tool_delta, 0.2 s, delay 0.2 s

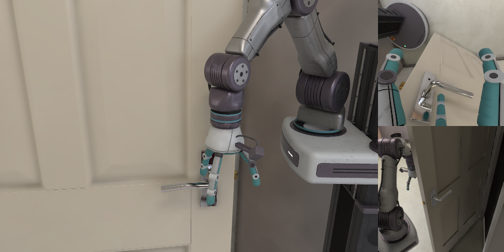R 70 350 626, 0 100 0, -100 0 -9, 119, tips 0 -69 123, 60 35 123, -57 33 124. Camera 1403, 0 34 94, 100 0 0

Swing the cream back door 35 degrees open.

R565498475500500500500t500500500i500500500m498501499
